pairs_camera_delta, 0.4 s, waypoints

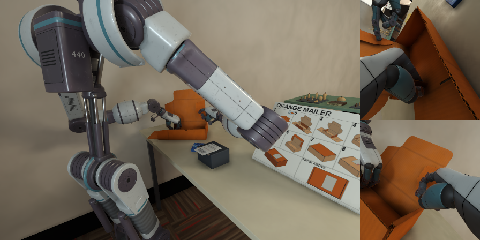R 179 7 1252, -15 53 83, -29 -83 48, 0, tips 44 96 117, 40 136 150, 7 50 80. L -37 79 1321, 10 76 64, -99 8 6, 0, tips 20 -47 152, 26 -64 152, 6 -63 154. Base. Camera 481, -9 -95 -29

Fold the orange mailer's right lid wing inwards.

R: position x=+4 y=+9 z=-20 rotation rx=-0.4 ry=+0.2 rz=+0.2 thumb thumb_x=+1 thumb_y=+0 thumb_z=+0 index index_x=-1 index_y=+1 index_z=-1 | L: position x=-1 y=+18 z=+8 rotation rx=-0.5 ry=-0.2 rz=+0.8 grip=+1 thumb thumb_x=+5 thumb_y=-28 thumb_z=-11 index index_x=+3 index_y=+16 index_z=-7 middle middle_x=+1 middle_y=+9 middle_z=-5 | base forward=+0 left=+0 turn_left=+0.0
